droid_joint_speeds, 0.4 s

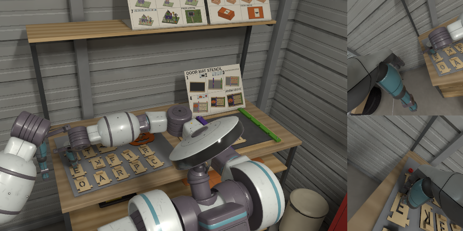R joints 131 -5 -93 83 59 -85 88, 737 332 34, 0 0 -100, 100 5 0, 7, tips 21 45 153, 30 72 154, 6 72 154. L joints 30 85 58 130 90 -110 46, 455 476 303, 0 1 -100, -97 -26 0, 119, tips 21 14 152, 30 -130 154, 6 -130 154. Torso joints 284. Base. Camera -449 439 1021, 75 -40 -53, -44 -90 6

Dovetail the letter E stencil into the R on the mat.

[0.12, 0.03, 0.05, 0.03, 0.11, -0.04, -0.03, 1.00, 0.000, 0.005, -0.002, 0.000, 0.000, 0.000, 0.000, 0.000, 0.000, 0.00, 0.00, 0.00, 0.00, 0.00, 0.00, 0.01, 0.00, 0.000, 0.000, 0.000, 0.000, 0.000, 0.000, 0.000, 0.000, 0.000, 0.000, 0.000, 0.000, 0.000]
